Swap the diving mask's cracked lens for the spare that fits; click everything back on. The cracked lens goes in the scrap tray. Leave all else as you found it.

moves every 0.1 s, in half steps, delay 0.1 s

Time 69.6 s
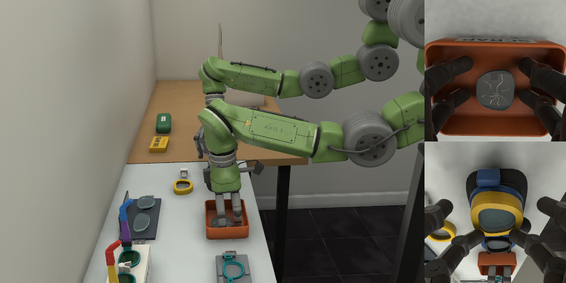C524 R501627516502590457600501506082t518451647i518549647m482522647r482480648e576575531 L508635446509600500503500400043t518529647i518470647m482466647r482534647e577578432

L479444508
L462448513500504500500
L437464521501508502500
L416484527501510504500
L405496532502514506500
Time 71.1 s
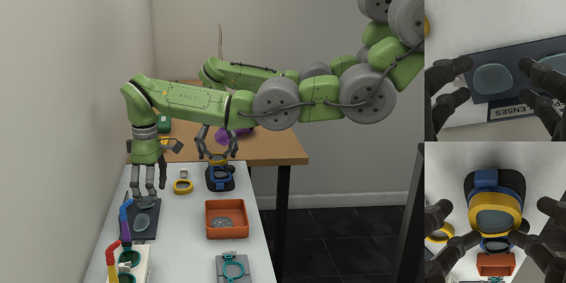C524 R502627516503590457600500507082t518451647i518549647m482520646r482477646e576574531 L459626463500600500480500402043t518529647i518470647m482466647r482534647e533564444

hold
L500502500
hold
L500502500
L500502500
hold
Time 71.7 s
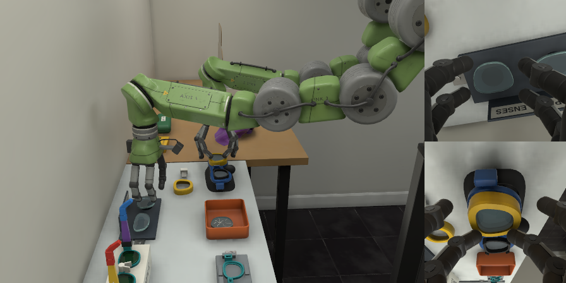C524 R502627516503590457600500507082t518451647i518549647m482520647r482477647e576574531 L459626463500600500480500402043t518529647i518470647m482466647r482534647e533564444

hold
L503518503t500504500i500496500m500501500r500499500
L507534504t500509500i500491500m500496500r500504500
L505538503502502499500
L502532501
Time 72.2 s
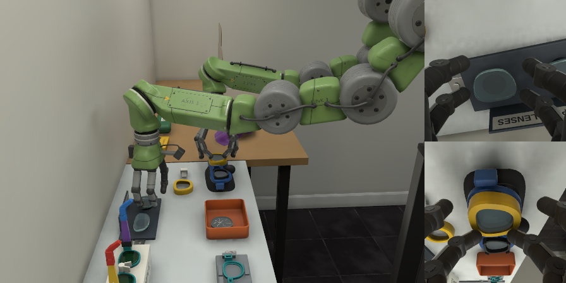C524 R502627516503590457600500507082t518451647i518549647m482520647r482477647e576574531 L459632463500600500479500402057t518537647i518464647m482463647r482536647e534566444

L500520500500500500500
hold
hold
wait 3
L500498500
hold
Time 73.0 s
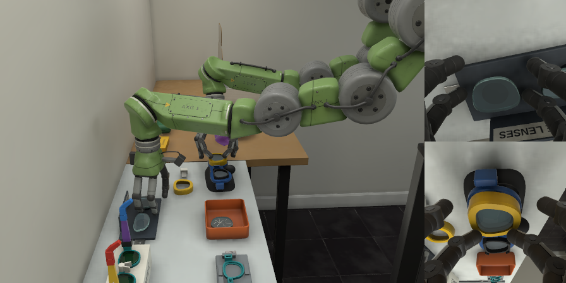C524 R502627516503590457600500507082t518451647i518549647m482520647r482477647e576574531 L459634463500600500479500402060t518538647i518462647m482462647r482538647e534567444

hold
hold
Lt500488500i500508500m500508500r500492500
hold
Lt500488500i500508500m500508500r500492500
Lt500492500i500507500m500507500r500494500
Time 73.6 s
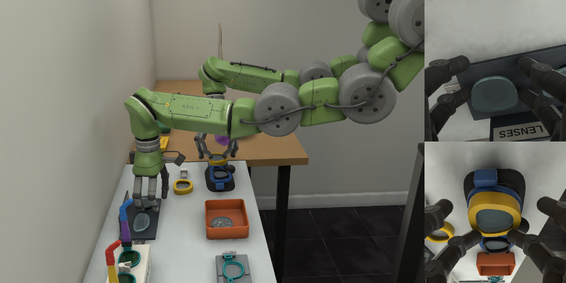C524 R502627516503590457600500507082t518451647i518549647m482520647r482477647e576574531 L459634463500600500479500402042t518527647i518469647m482467647r482532647e534567444

Li500507500m500509499r500491499
Li500507500m500510499r500490498
Li500506500m500510498
Lr500490498
Lm500510498r500490498
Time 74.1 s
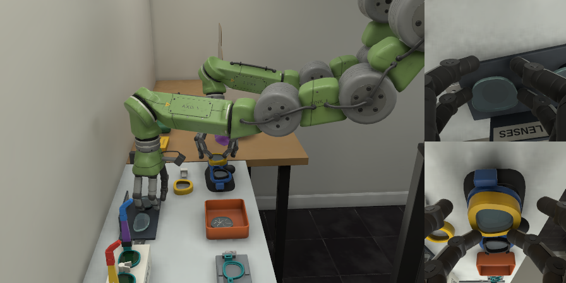C524 R502627516503590457600500507082t518451647i518549647m482520647r482477647e576574531 L459634463500600500479500402027t518521647i518478647m482469647r482532647e534567444

hold
hold
L500494500
L500484500
L502466501
L507452504
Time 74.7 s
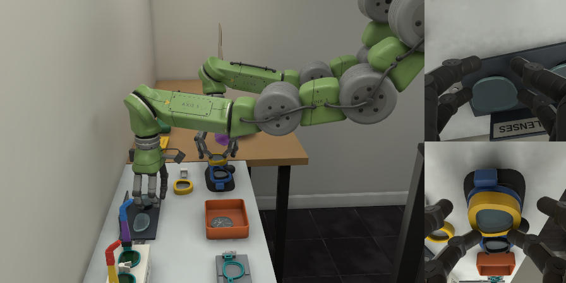C524 R502627516503590457600500507082t518451647i518549647m482520647r482477647e576574531 L460630463500600500479500402027t518521647i518479647m482469647r482532647e534566444

L522446513
L539450522
L565468538500498500500
Rm500502500r500502500 L582488548499496498500
Rm500503499r500503500 L594500555
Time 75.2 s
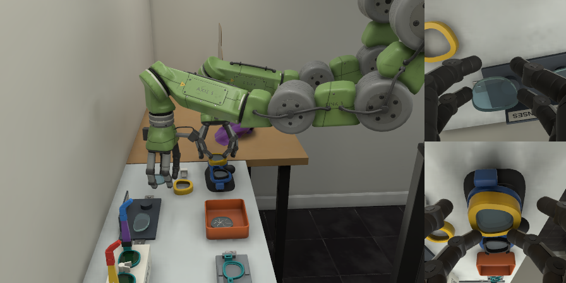C524 R502627516503590457600500507082t518451647i518549647m482520647r482477647e576574531 L473620471499600500481500402027t518521647i518479647m482469647r482532647e545567446

Rm500505499r500505500 L595500557499498498500
Rr500505501 L597500558499496498500
Rm500503502 L596502556
Rm500501503r500502502 L593502553501498498500
L589502550501498498500
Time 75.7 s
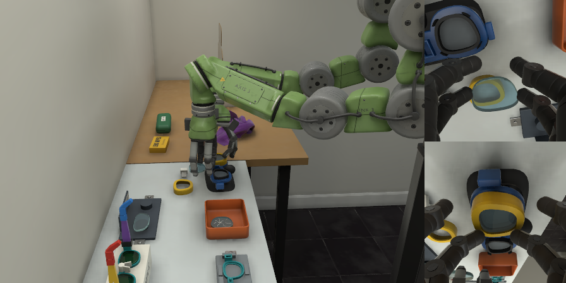C524 R501627516502590457600501506082t518451647i518549647m482523646r482480647e577575531 L497620485499600500483500401027t518521647i518479647m482469647r482532647e564570447

Rm500497501r500497500 L569508541
Rm500496501r500496499 L549514528499498498500
Rm500496500r500496498 L525510514
Rm500498501
Rm500500501r500500499
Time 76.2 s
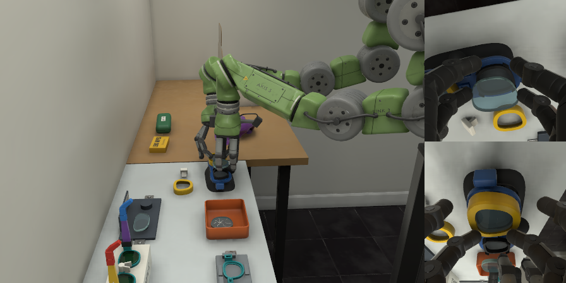C524 R502627516503590457600500507082t518451647i518549647m482519646r482476645e576574531 L509622492500600500484500401027t518521647i518479647m482469647r482532647e570571447

Rm500502502r500502501
Rm500504503r500503501
Rm500506503
Rm500506503r500504502 L502508499500498500500
Rm500507503r500504502 L504524499501496502500
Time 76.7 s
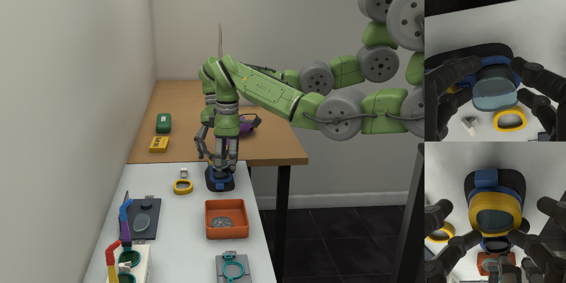C524 R502627516503590457600500507082t518451647i518549647m482521646r482478646e576574531 L509622492500600500485500401027t518521647i518479647m482469647r482532647e570572447

Rr500505502 L504530499501494504500
Rr500503501 L502524499
Rr500502500 L502514499
Rm500503501r500500499 L502508499
L501506498
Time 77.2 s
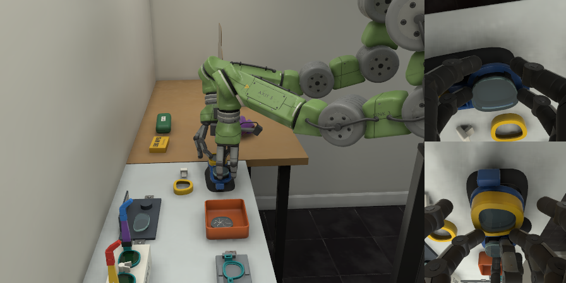C524 R501627516502590457600501506082t518451647i518549647m482522647r482480647e576574531 L509628492499600500487500401027t518521647i518479647m482469647r482532647e571575446

hold
Rm500499499r500498499
L500500500
Rm500498500
Lt500512500i500493500m500492500r500510501
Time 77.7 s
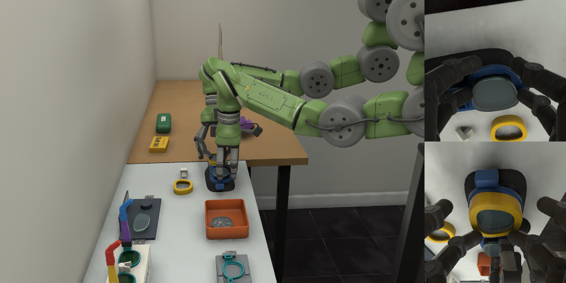C524 R502627516502590457600501506082t518451647i518549647m482521645r482478645e576575531 L509628492498600500487500401027t518521647i518479647m482469647r482532647e571575446

Rm500499503r500500502 Lm500491500r500511501
Rr500502503 Lt500512500i500493500m500490500r500511501
Lt500509500i500493500m500496500r500507499
Li500492500m500501500r500503499
Rm500501499r500501499 Li500492500r500500499
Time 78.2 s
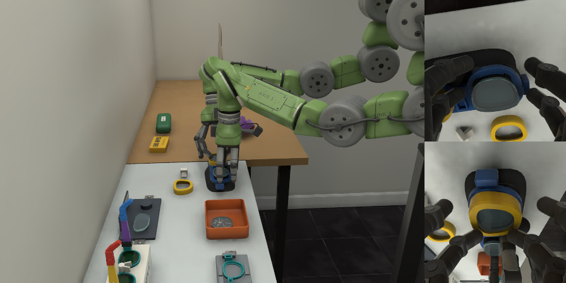C524 R502627516502590457600501506082t518451647i518549647m482521647r482479648e576574531 L509628492498600500487500401054t518538647i518468647m482460647r482544648e571575446

Rr500500498 Li500492499m500502499r500499499
Rm500502498r500500497
Rm500501499 Li500497500
Rm500501501r500501500
Rm500501503r500502502
hold
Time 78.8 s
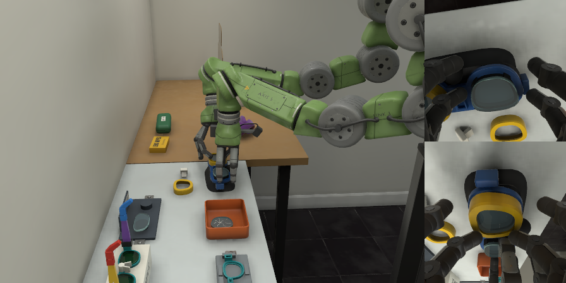C524 R502627516502590457600501506082t518451647i518549647m482522644r482478645e576575531 L509628492498600500487500401063t518539647i518460647m482462646r482542647e571575446

hold
L500494500
L500488500
L502478499
L500472500500502500500
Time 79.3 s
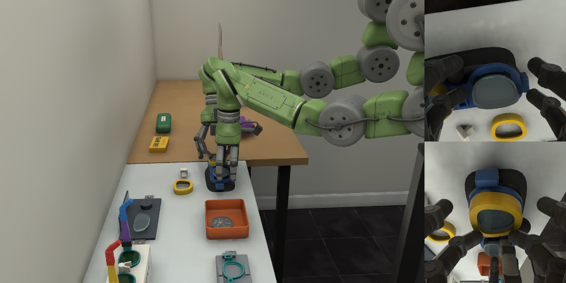C524 R502627516502590457600501506082t518451647i518549647m482521646r482479646e576574531 L509627492498600500487500401063t518539647i518461647m482462646r482542647e571574446

L489464499500510500500
L476464496500520500500
L455472496499542498500
L436486495499562498500
L430494494500576500500
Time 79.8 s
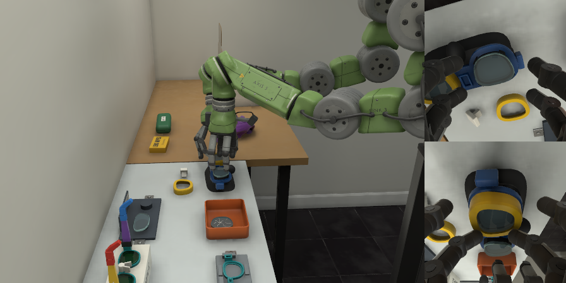C524 R502627516502590457600501506082t518451647i518549647m482521646r482478646e576574531 L502619491499600500465500406063t518539647i518461647m482462646r482542647e563570449

L432498494498580501500
L434500495498582501500
L436504495501582502500
L440518494501578502500
L446532494501572502500
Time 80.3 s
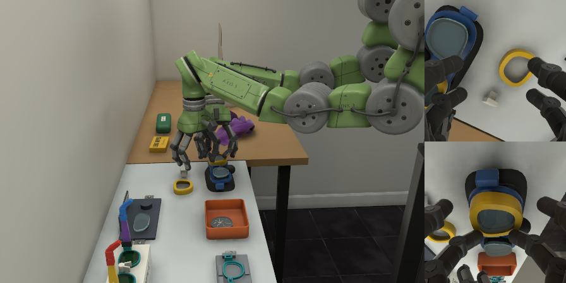C524 R502627516502590457600501506082t518451647i518549647m482522646r482479646e576574531 L484619490500600500411500455063t518539647i518461647m482462646r482542647e549569453

L466544497501556502500
L485548498501538502500
L496534499499520502500
hold
hold
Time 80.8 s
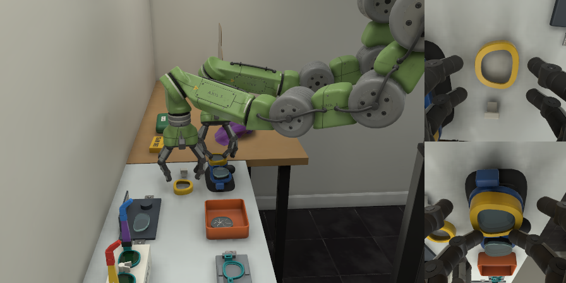C524 R502627516502590457600501506082t518451647i518549647m482522646r482479646e577574531 L477629489500600500400500492063t518539647i518461647m482462646r482542647e545572454

hold
L502500499
hold
L500510500
L499528498500502500500
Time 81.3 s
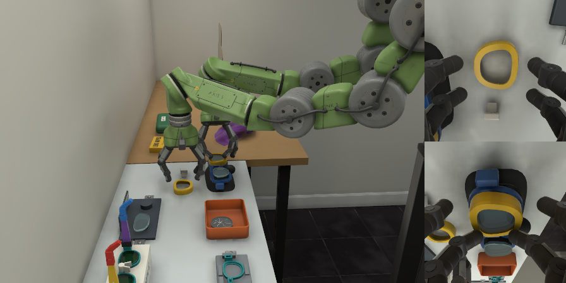C524 R502627516502590457600501506082t518451647i518549647m482521646r482479646e577574531 L477629489500600500400500492063t518539647i518461647m482462646r482542647e546572454

L499538498
L498536499502502499500
L498524501
L500510500
L502502499
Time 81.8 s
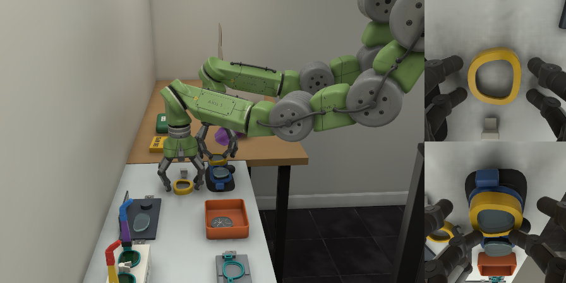C524 R502627516502590457600501506082t518451647i518549647m482522646r482479646e577574531 L477637489500600500400500493063t518539647i518461647m482462646r482542647e545574454

hold
hold
Lt500494500i500506500m500506500r500494500
Lt500489500i500511500m500511500r500489500
Lt500487500i500512500m500512500r500488500
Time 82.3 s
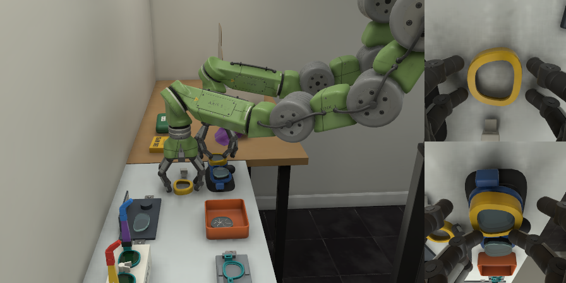C524 R502627516502590457600501506082t518451647i518549647m482521646r482479646e577574531 L477637489500600500400500493052t518534647i518465647m482467646r482538647e545575454

Lt500494500i500505500m500505500r500488500
Lt500496498i500504499r500498499
Lt500491497i500512497m500512497r500492498
Lt500486496i500521494m500521494r500485496
Lt500484496i500522494m500522494r500482496
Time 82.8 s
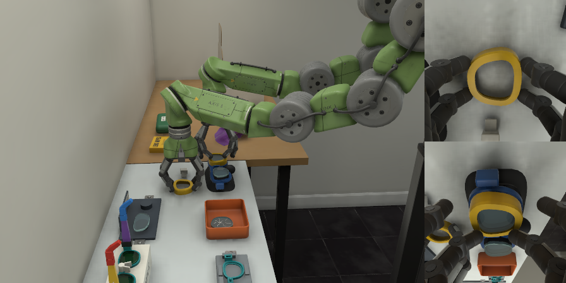C524 R502627516502590457600501506082t518451647i518549647m482521646r482479646e576574531 L477637489500600500400500493046t519531647i518469647m482470646r482532646e545575454

hold
Li500520495
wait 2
L500474500
L502448499
L509426502
L523422502
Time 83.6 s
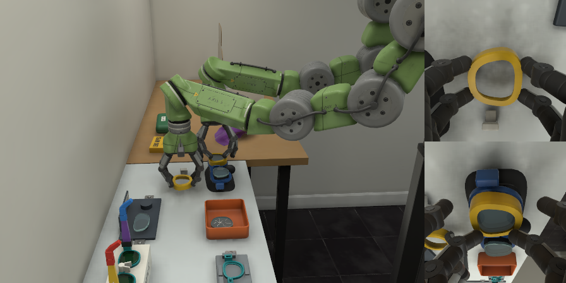C524 R502627516502590457600501506082t518451647i518549647m482522646r482479646e576574531 L477630489500600500400500493045t519531647i518470646m482470646r482532646e546572454

L550436507
L577462510498498499500
L594486511
L597500513499498498500
L577514510
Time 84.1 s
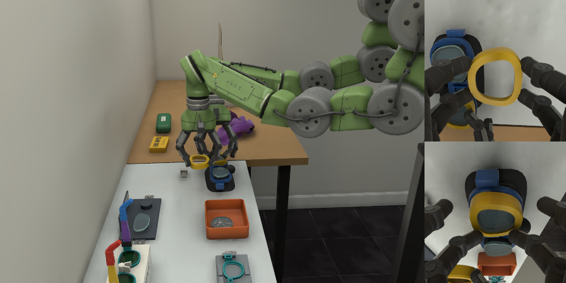C524 R502627516502590457600501506082t518451647i518549647m482521646r482479646e576574531 L494618491499600500400499492045t519531647i518470646m482470646r482532646e560573451

L552522506
L526518503
hold
hold
hold
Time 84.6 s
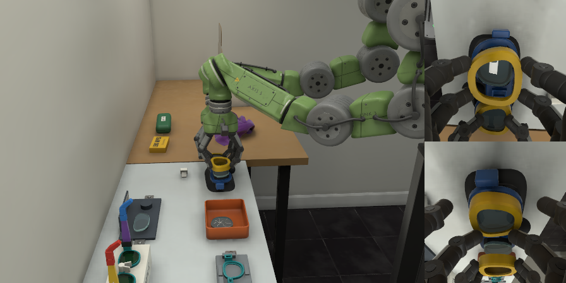C524 R502627516502590457600501506082t518451647i518549647m482521646r482479646e576574531 L504621493500600500400500491045t519531647i518470646m482470646r482532646e565575449

L502512499500504500500
L502522499500508500500
L502524499
L499520498
L500516500
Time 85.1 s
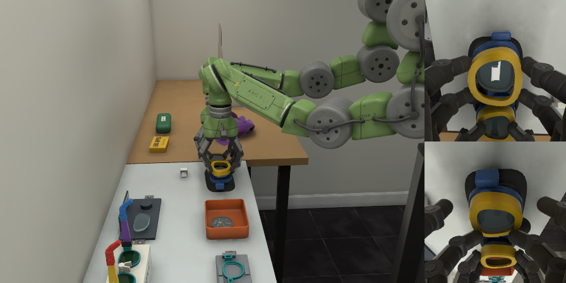C524 R502627516502590457600501506082t518451647i518549647m482521646r482479646e576574531 L504626493500600500400500495045t519531647i518470646m482470646r482532646e566578449

L502516499
hold
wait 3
L500504500t499480494i501526492m501526492r501476493
L500506500t499466486i501544479m501544479r501458481
L500512500t499456477i501556465m501556464r501445467
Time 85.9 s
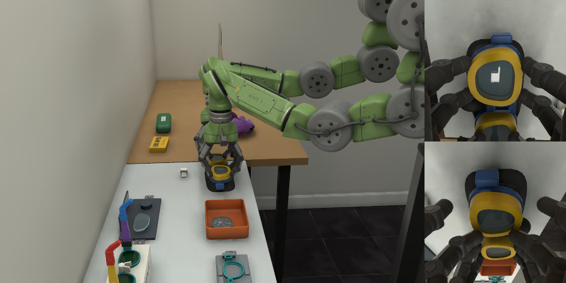C524 R502627516502590457600501506082t518451647i518549647m482521646r482479646e576574531 L504628493500600500400500495045t519530647i518470646m482470646r482531646e566579449

L502520499t500456477i501556464m501556463
L502528499
L502536499m500556465
L501536498499500498500r500446468
Rm500502501r500502500
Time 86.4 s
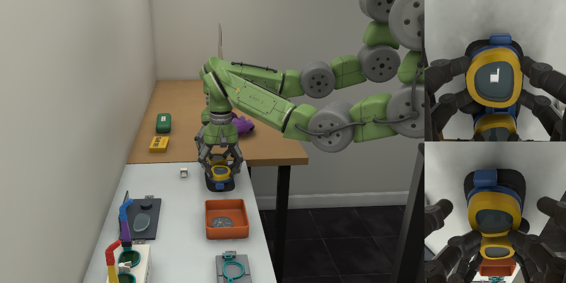C524 R502627516502590457600501506082t518451647i518549647m482519646r482477646e576575531 L504629493499600500400499495042t520528645i518470645m482471645r482530645e566579449

Rm500504502r500504500
Rm500506502r500506500
Rm500508503r500507500 L502532499
Rm500510503r500509500 L502522499
Rm500511503r500509500 L502512499
R504516499 L502500499
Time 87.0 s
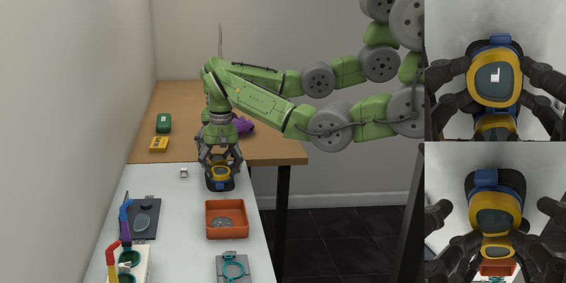C524 R502627516501590457600502506082t518451647i518549647m482522647r482480647e576575531 L504629493500600500400500496042t520528645i518470645m482471645r482530645e566579449

L502492499
L502490499
Rm500495500r500493499
Rm500492499r500489498
Rm500490499r500489497
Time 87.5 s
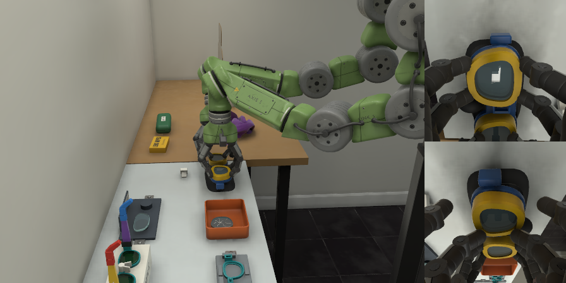C524 R502627516502590457600500507082t518451647i518549647m482522646r482479646e576574531 L504628493500600500400500495042t520529646i518470646m482471645r482530645e566579449

Rm500491500r500489499
Rr500495501
Rm500494502r500504502 Lt499466485i500546477m500546477r500455478
Rm500496503r500508502 Lt500488497i500518496m500518496r500483496
Rm500498503 Lt500501500i500500501m500500501r500500501
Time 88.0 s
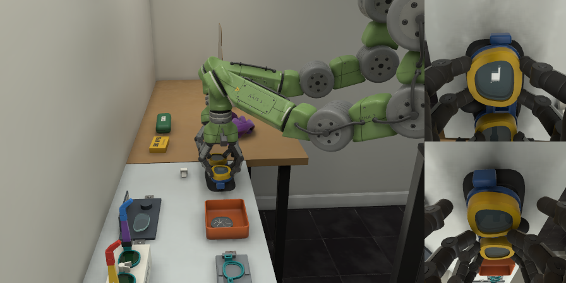C524 R502627516503590457600500507082t518451647i518549647m482520647r482473647e576574531 L504628493500600500400500495043t520529646i518470646m482470646r482531646e566579449

Rm500499502r500511500 Lt500501500i500499500m500499500r500501500
Rm500500501r500515498 Lt500501499i500499499m500499499r500501499
Rm500501500 Lt500501500i500499499m500499499r500501499
Rm500501498 Lt500505500i500496499m500495499r500505500
Rm500499497 Lt499507501i500493500m500492500r500506501
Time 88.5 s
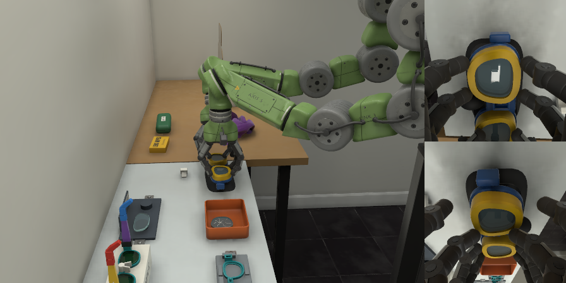C524 R501627516502590457600501506082t518451647i518549647m482523647r482476648e576574531 L504627493500600500400500495050t520533646i518466646m482467646r482534646e566578449

Rm500497496 Li500495501m500494501
hold
Lt499502500i500499500
Rm500500503 Lr500501500
hold
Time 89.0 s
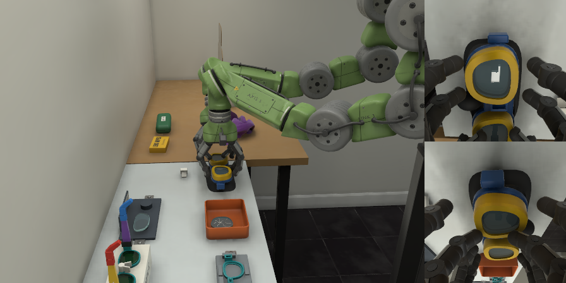C524 R501627516501590457600501506082t518451647i518549647m482521644r482478648e577575531 L504628492500600500400500495062t519539646i518461647m482460647r482538646e566578449

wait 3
Rm500502502 L504500499
Rm500503502
Rm500504502
Rm500506502
hold
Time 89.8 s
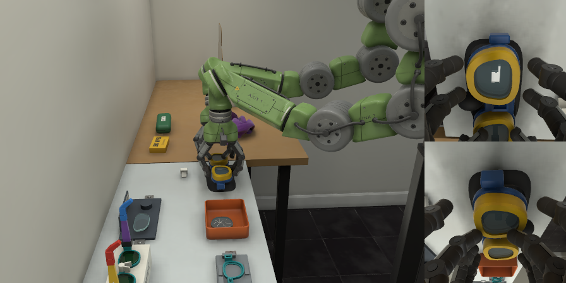C524 R501627516502590457600501506082t518451647i518549647m482520647r482478648e577575531 L504628492500600500400500495062t518539646i518461646m482461647r482539646e566578449

Re499492498 L502496501t500497500i500503500m500503500r500497500e498488501
R506504500 L499476502t500495500i500505500m500505500r500495500e495482504
R502496499 L491458505m500505500
R501486498 L472454512t500495500i500505500m500505500r500495500
R502472499m500497498 L450460522t500495500i500505500m500505500r500495500
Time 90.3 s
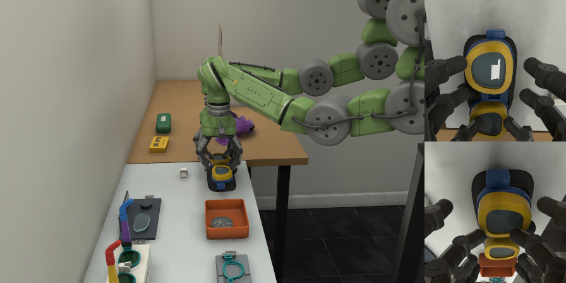C524 R501626516503591458600500506082t518451647i518549647m482525649r482486646e576572531 L501621494500600500400500495052t518534646i518466646m482465647r482534646e563574451

R504460507m500496498 L426476533500498500500t500499500i500501500m500502500r500498500
R509454516 L411492539t500489498i500516497m500517496r500483497
R515452531 L415508538501498502500t500499500i500502500m500502500r500498500
R519454547 L427522530t500491498i500513497m500513497r500487497
R523460552 L455538519t500504501i500495501m500494501r500506501
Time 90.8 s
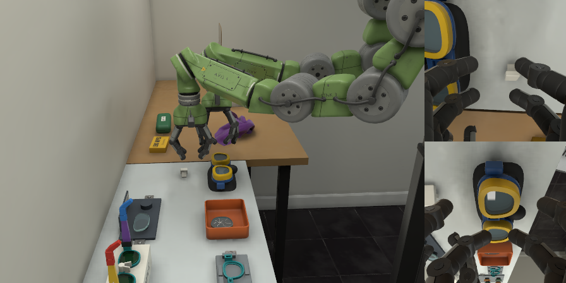C524 R503615523502591458600500506082t518451647i518549647m482521647r482488646e578567533 L480620503501600499400501494035t518527646i518475645m482475646r482524645e544564462

R522470544 L480544510r500506501
R515482525 L496532501
L501512498
R501498498
hold
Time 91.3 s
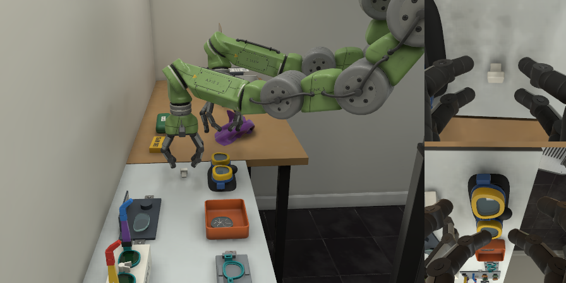C524 R506611529503591458600500506082t518451647i518549647m482521647r482488646e579564535 L477627505500600500400500494043t518530646i518471646m482470646r482530646e542565463

hold
hold
L503510503479496498500
L502522508460494497500
L502530508466496499500
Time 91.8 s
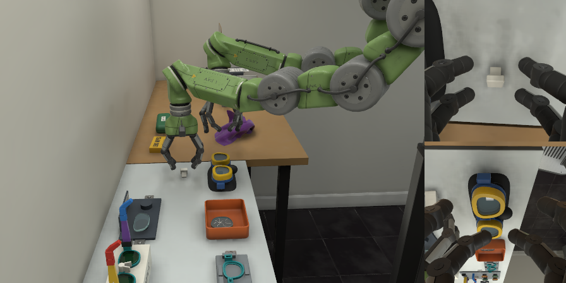C524 R506611528503591458600500507082t518451647i518549647m482521647r482488646e579564535 L477629505502599485400501492043t518530646i518471646m482470646r482530646e538559469

L502536501
L503528497498500501500
hold
hold
hold
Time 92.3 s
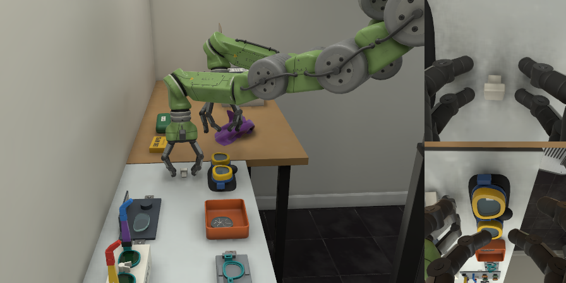C524 R506611529503591458600500507082t518451647i518549647m482521647r482488646e579564535 L477635505502598479400500491043t518530646i518471646m482470646r482530646e536557473

hold
hold
hold
hold
hold
